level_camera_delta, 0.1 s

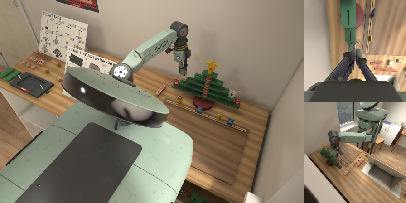R 167 788 965, 16 98 -8, -44 0 -90, 2. Base. Camera 986, 0 73 69, 100 0 0

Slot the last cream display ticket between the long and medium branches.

R499517516501499501499 B500500500
